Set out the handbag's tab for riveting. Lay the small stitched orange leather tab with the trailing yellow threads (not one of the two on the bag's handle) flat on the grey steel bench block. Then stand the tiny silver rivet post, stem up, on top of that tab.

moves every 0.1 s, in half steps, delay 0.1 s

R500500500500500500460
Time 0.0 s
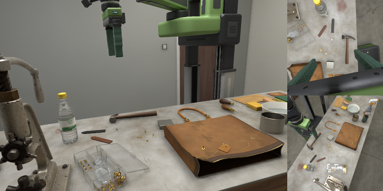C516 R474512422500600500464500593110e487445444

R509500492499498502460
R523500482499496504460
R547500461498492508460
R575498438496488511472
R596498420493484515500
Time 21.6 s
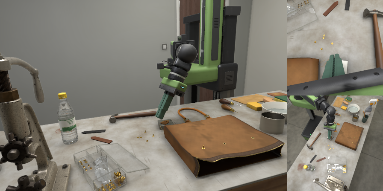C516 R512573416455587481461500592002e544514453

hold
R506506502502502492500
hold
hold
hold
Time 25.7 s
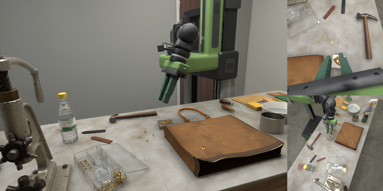C516 R515556417460590485464500593024e545496452

hold
hold
hold
hold
hold
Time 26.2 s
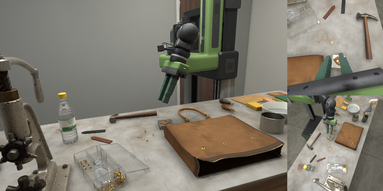C516 R515556417460590485464500593024e545496452

hold
hold
hold
hold
hold
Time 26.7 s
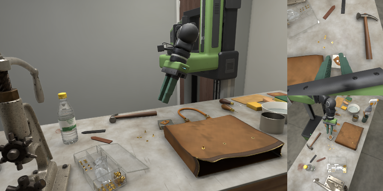C516 R515556417460590485464500593024e545496452

done
